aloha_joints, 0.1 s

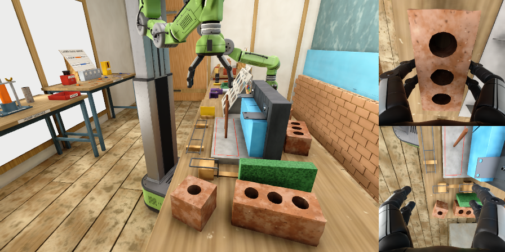R joints 28 -28 86 55 118 150 73, 414 -376 1049, 0 0 -100, 96 30 0, 120, tips 18 -68 146, 18 68 147, -18 68 147, -18 -68 147. L joints 16 25 13 39 27 -91 36, 557 334 802, 1 0 -100, -91 -42 -1, 89, tips 18 53 146, 18 -51 146, -18 -51 146, -18 52 146. Torso joints 835. Base. Camera 644 -970 1167, -43 81 -40, 89 46 -3
[0.280, 0.435, 0.233, 0.674, 0.470, -1.586, 0.624, 0.70, 0.018, 0.053, 0.146, 0.018, -0.051, 0.146, -0.018, -0.051, 0.146, -0.018, 0.052, 0.146, 0.492, -0.488, 1.501, 0.966, 2.067, 2.612, 1.275, 0.95, 0.018, -0.068, 0.146, 0.018, 0.068, 0.147, -0.018, 0.068, 0.147, -0.018, -0.068, 0.147, 0.835, 0.000, 0.000, 0.000]

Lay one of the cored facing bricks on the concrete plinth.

[0.280, 0.433, 0.234, 0.675, 0.471, -1.588, 0.624, 0.53, 0.018, 0.043, 0.147, 0.018, -0.029, 0.145, -0.018, -0.029, 0.145, -0.018, 0.029, 0.145, 0.493, -0.489, 1.501, 0.966, 2.067, 2.612, 1.274, 0.95, 0.018, -0.068, 0.146, 0.018, 0.068, 0.147, -0.018, 0.068, 0.146, -0.018, -0.068, 0.147, 0.835, 0.000, 0.000, 0.000]
